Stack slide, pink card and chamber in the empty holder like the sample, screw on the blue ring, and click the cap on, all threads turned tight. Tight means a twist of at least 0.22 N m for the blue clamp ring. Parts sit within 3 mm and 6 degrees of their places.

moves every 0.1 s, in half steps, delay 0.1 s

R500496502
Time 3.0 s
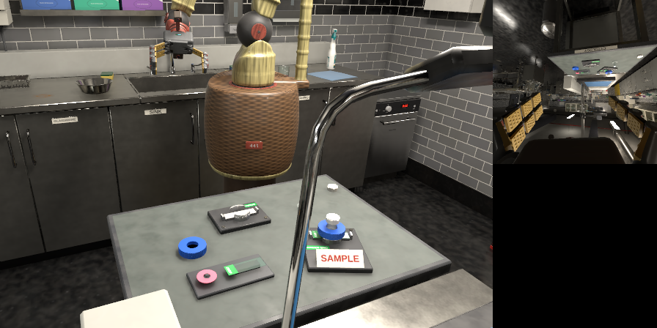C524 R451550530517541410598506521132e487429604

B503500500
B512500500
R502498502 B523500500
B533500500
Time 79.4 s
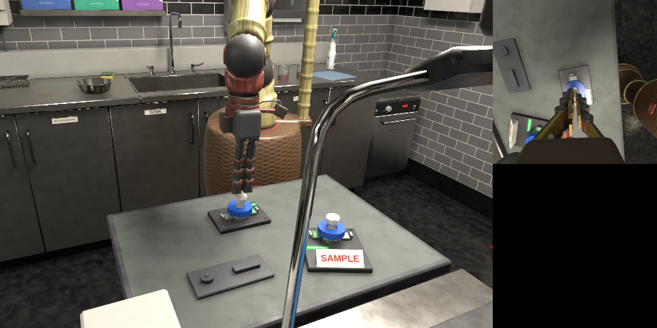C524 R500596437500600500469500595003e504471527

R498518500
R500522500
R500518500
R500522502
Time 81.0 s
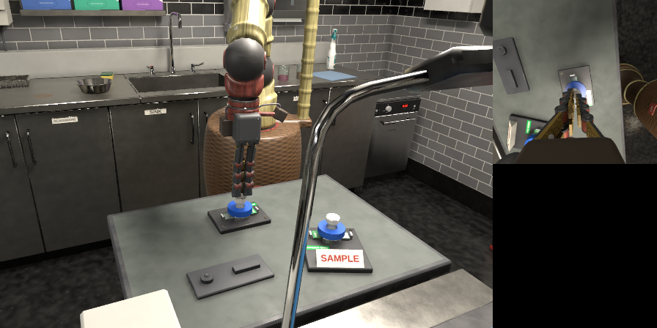C524 R500596436500600500469500595003e504471527

hold
R498496500
hold
hold
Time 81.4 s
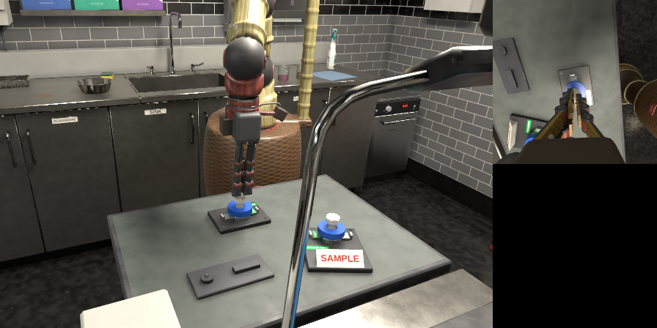C524 R500596436500600500469500595003e504471527

R498496502
hold
hold
R498498502500500500538
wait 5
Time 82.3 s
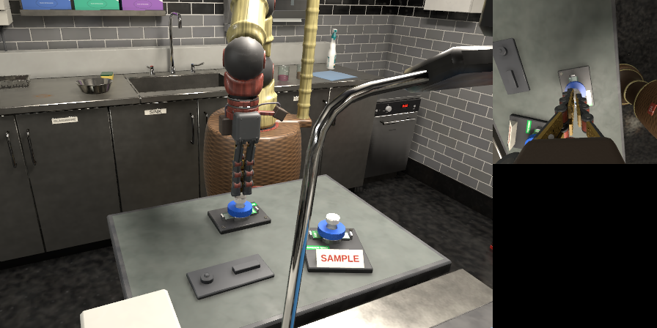C524 R500596436500600500469500595008e504471527

hold
hold
hold
hold
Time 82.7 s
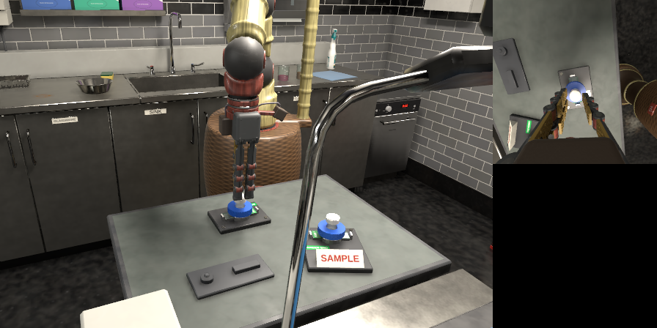C524 R500596436500600500469500595041e504471527

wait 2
R498500502
R498506502
R498512502
R500514502
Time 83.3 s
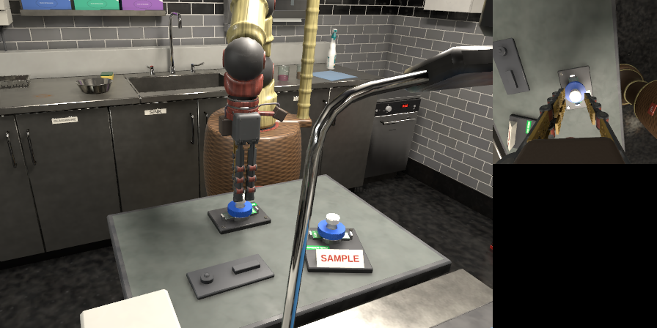C524 R500597436500600500469500595041e504472527

R500510502
R500504502
hold
hold
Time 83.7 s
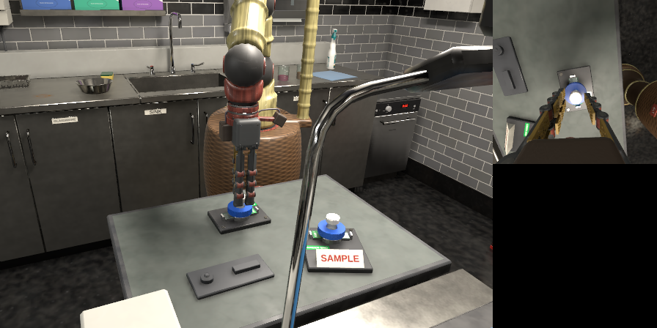C524 R500599436500600500469500595041e504472526

R498498502500500500472
hold
hold
hold
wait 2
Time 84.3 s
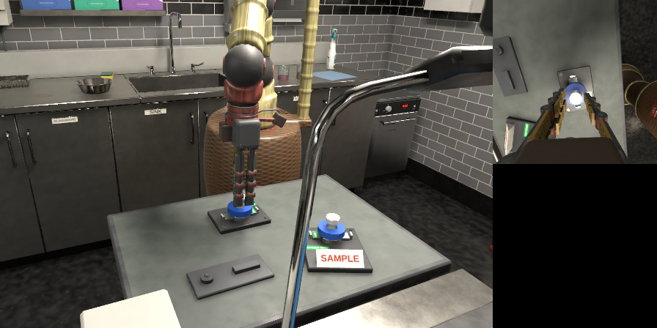C524 R500600436500600500469500595033e504472526

hold
hold
hold
hold
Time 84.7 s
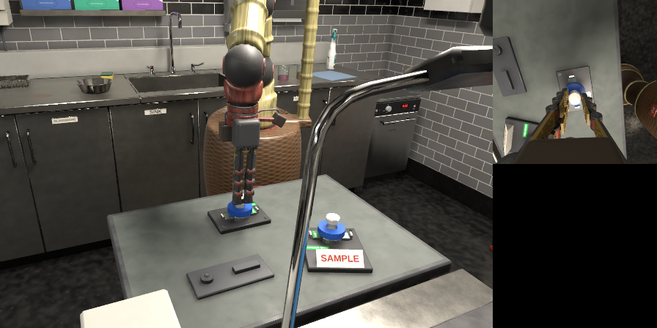C524 R499600437500600501469499595026e504472526

hold
R500494500
R500492500
hold
hold
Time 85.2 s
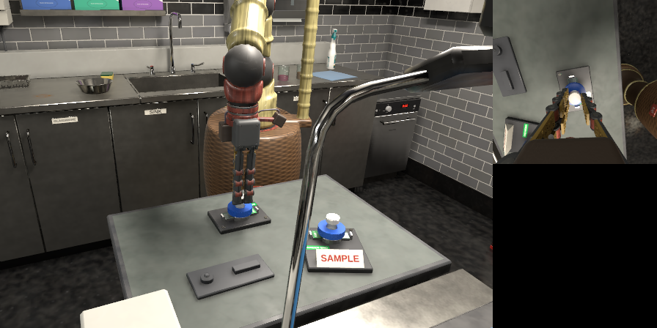C524 R499600437500600501469499595026e504472526

R500492500498500500530
hold
hold
hold
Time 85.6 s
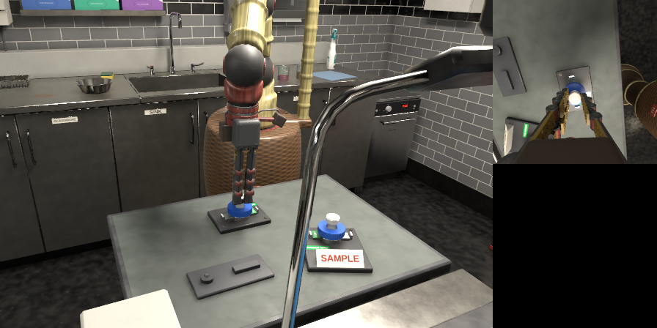C524 R499600437500600500469499595026e504472526

hold
hold
hold
hold
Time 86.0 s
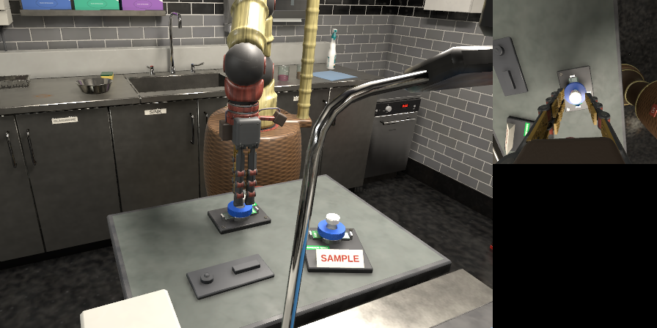C524 R500599436500600500469500595054e504472526

hold
hold
R498490502
R498478502
R499458504496500499500
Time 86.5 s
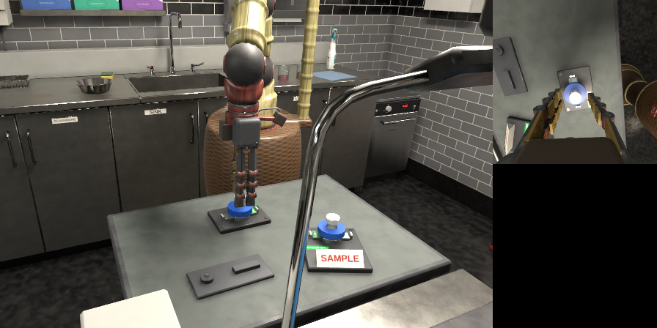C524 R500598436500600500469500595056e504471527

R500434512492500499500
R501424524482500501500
R503430536472500502500
R502446542466500503500
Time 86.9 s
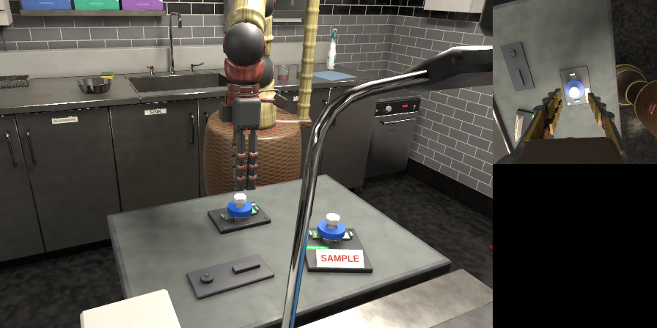C524 R500586439500600491469508595056e504464541

R502456540466500501500
R500468532472500500500
R501480520482500501500
R499488510490500501500
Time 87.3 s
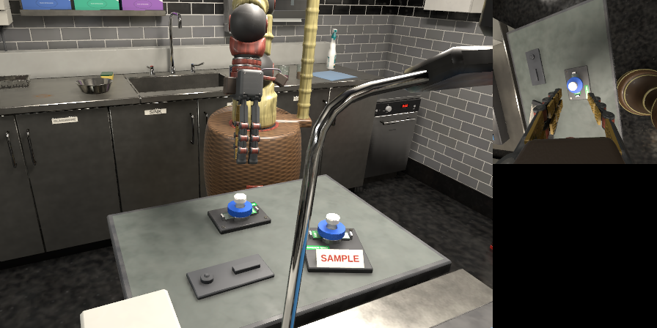C524 R500578446499595469469529591056e505459560

hold
hold
hold
hold
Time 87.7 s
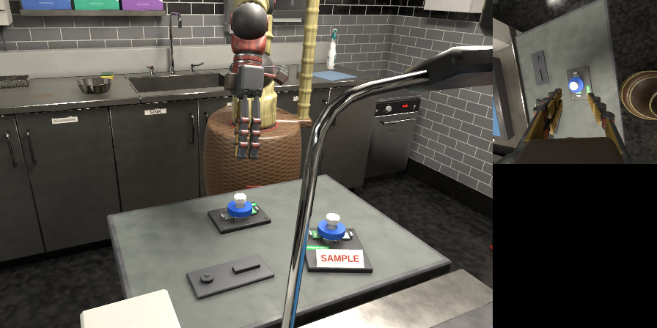C524 R500578446498594467469531590056e506458561

hold
hold
hold
hold
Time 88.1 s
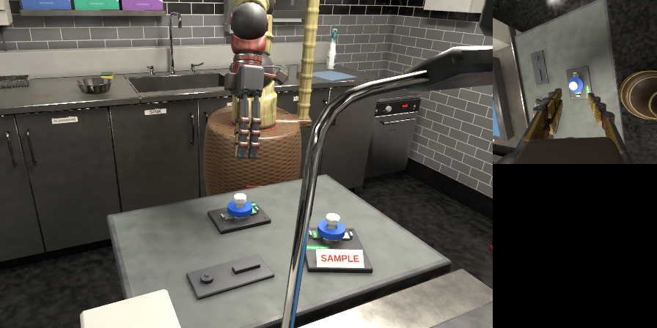C524 R500578447498594467469531590056e506458561

hold
hold
hold
hold
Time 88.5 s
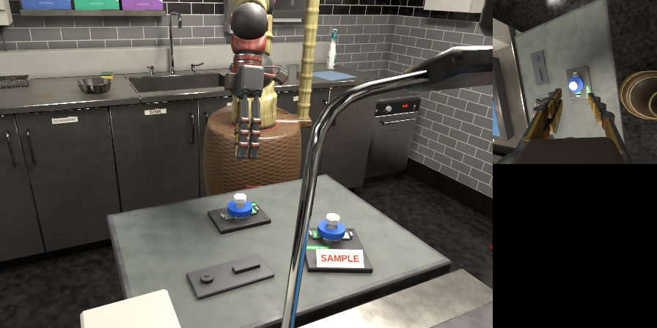C524 R500578447498594467469531590056e506458561

done
